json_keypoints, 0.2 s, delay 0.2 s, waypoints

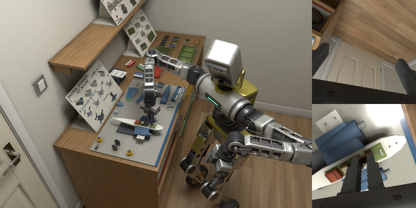R 334 -261 122, 0 -1 -100, -42 91 -1, 11. L 359 282 271, 29 -17 -94, 50 86 0, 110. Base. Camera 854 702 1228, -37 -64 -67, -85 53 -3
{"right": {"points": [334.4, -260.0, 242.0, 340.8, -275.1, 122.2, 327.9, -247.0, 121.9]}, "left": {"points": [324.1, 302.6, 384.3, 391.9, 338.4, 271.3, 326.4, 226.0, 271.3]}, "base": [0.0, 0.0, 0.000]}

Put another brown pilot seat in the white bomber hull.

{"right": {"points": [350.2, -237.1, 228.4, 356.6, -244.9, 108.4, 343.6, -229.7, 108.4]}, "left": {"points": [324.2, 302.3, 384.5, 391.9, 338.2, 271.6, 326.4, 225.9, 271.5]}, "base": [-0.4, 0.0, 0.000]}
